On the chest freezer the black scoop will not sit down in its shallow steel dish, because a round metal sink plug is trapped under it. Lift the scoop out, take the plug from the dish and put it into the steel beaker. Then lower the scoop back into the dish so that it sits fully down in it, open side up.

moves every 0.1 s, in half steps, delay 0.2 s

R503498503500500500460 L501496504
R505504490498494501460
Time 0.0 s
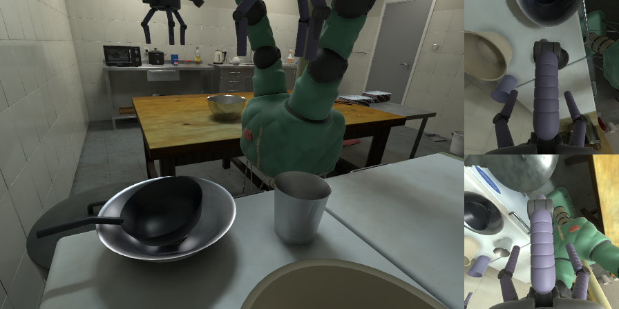C523 R453504445500600500461500592102e498431520 L516506342500600500461500592102e572432409

R511514472498486501460
R517526449497474503500
R522536431497466503460
R528544418494458502467
R531548410494454502500
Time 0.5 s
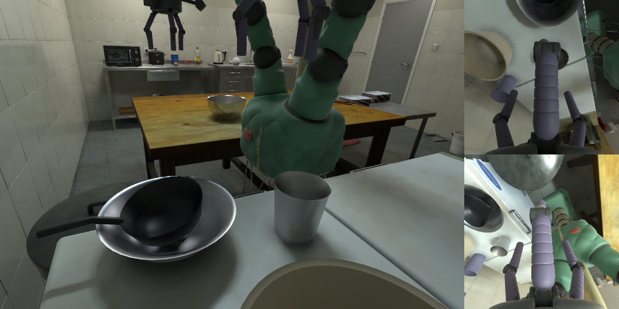C523 R455507440499600499453500588078e498432517 L516506343500600500461500592102e572432409

R531550407494454502500
R530550406494454502500
R530550406493454504500
R532550405493452504500
R533550406493452504500
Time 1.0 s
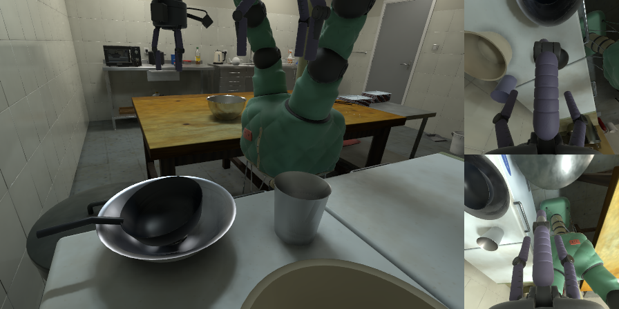C523 R461517420499600496427502568054e497438503 L516506343500600500461500592102e572432409

R533550406494452505500
R533550406494454505500
R531550407493454504500
R531552407494454502500
R530554406494452502500
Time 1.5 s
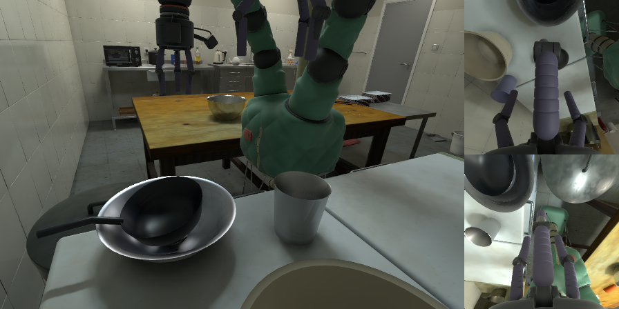C523 R467529400498600492408501539054e498447487 L516506343500600500461500592102e572432409

R532562405494454502500
R532572405493454504500
R526582417494462502500
R521590432494470502500
R513588454496480501500
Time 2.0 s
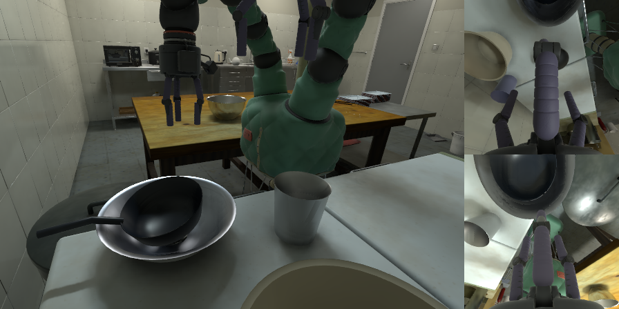C523 R473542379500599488400501506054e500463471 L516506343500600500461500592102e572432409

R508578472
R504554489
R502528499
R501508502
hold
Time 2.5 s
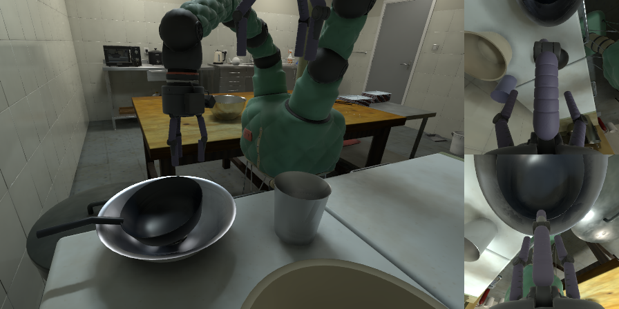C523 R475559371501599486400500495054e501478461 L516506343500600500461500592102e573432409

hold
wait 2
R502494506
R501492507
hold
hold
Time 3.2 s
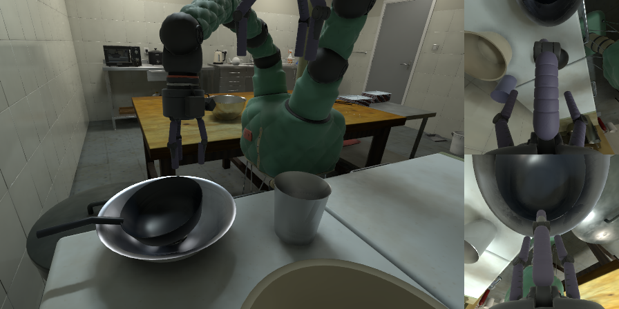C523 R475559371501599486400500495054e501478461 L516506343500600500461500592102e572432409

hold
R503520503
R504542499500500497500
R504564499
R503566495
R502558496
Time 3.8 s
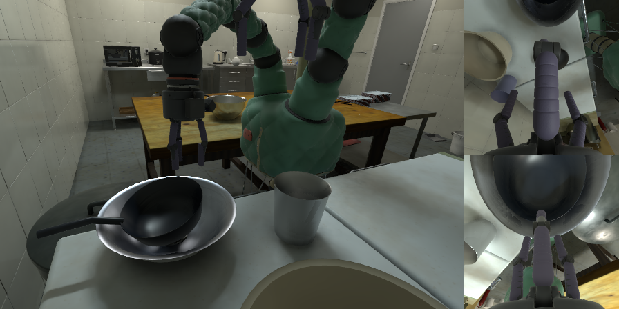C523 R475562371501599486400500495054e500479461 L516506343500600500461500592102e572432409

R503546497
R502526499 L503496503
hold
R503502503
hold
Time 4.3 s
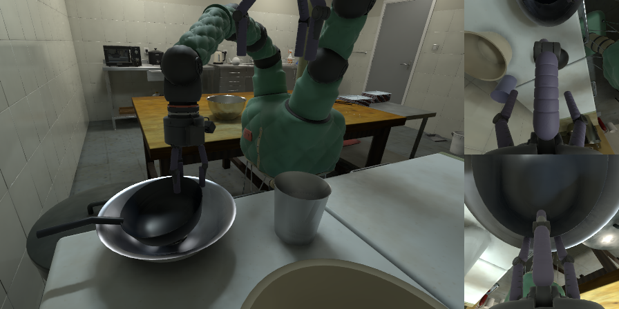C523 R476574369502599486400501495054e500487458 L516506343500600500461500592102e572432409

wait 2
R501496504500500500460 L501496504500500500460
R501496504500500500460 L501496504500500500460
R501496504500500500460 L501496504500500500460
hold
R503496503500500500460 L500496503500500500460
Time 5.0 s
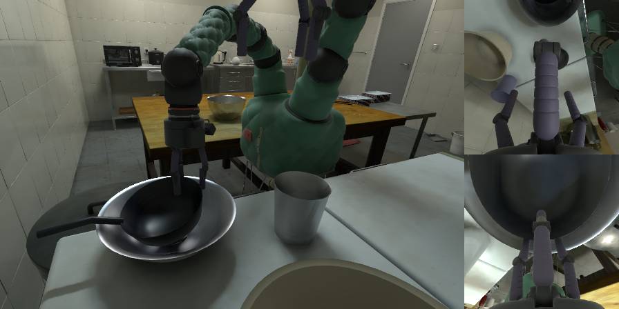C523 R476574369502599486400501495054e500487458 L516506343500600500461500592102e572432409

R501496502500500500468 L501496502500500500464
hold
hold
R501496504 L501496504
hold
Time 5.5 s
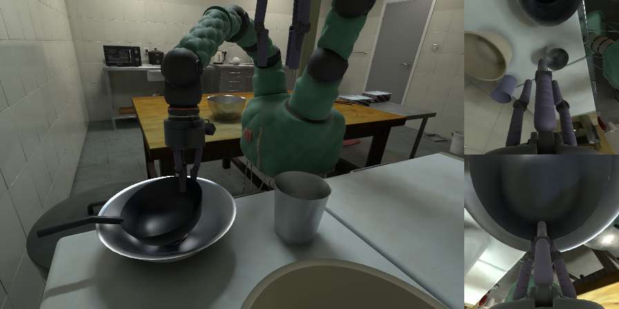C523 R476574369502599487400501495014e500488458 L516506342500600501461500592042e572432409

hold
hold
R500482503495500504500 L492506507
R500460503491500511500 L472524511
R498432513485500516500 L449548517
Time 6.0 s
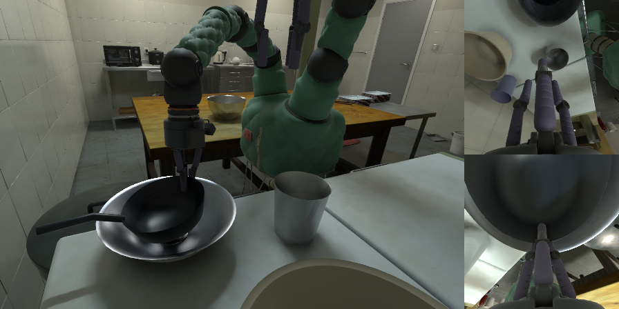C523 R476574369502599487400502495007e500488458 L516506342500600501461500592042e572432409

R495414531481500521500 L429568521
R487414559481500521500 L416582525
R483430588486500517500 L408588528498500501500
R481456611 L404590529
R482476623497500505500 L404592529
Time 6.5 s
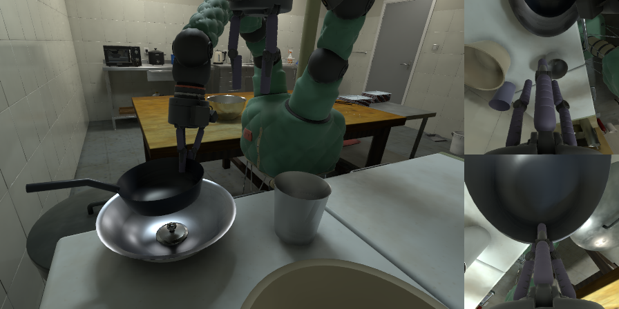C523 R474563373491597477401490496007e501470466 L505517345501600501461500592042e566435405

R480490628 L403594528
R480496628 L404596527
R480496625 L411600526
R483496615 L420606524
R485496602 L433614520
